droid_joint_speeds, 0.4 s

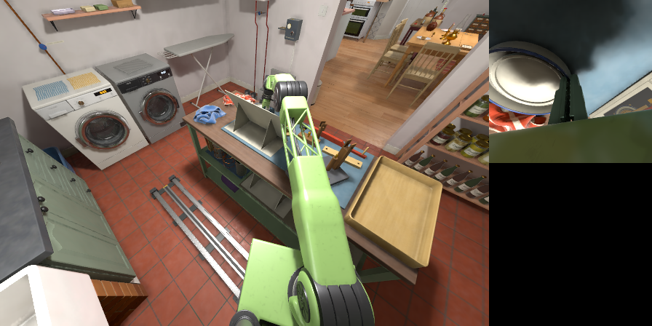R joints -16 72 42 11 66 87, 1115 350 21, -4 17 -98, -97 -26 0, 3. Torso joints 671. Base. Camera 14 213 766, 61 15 -78, 24 -97 0

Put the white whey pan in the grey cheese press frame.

[0.00, -0.03, 0.01, 0.00, 0.02, 0.00, 1.00, 0.001, 0.000, 0.000, 0.000]
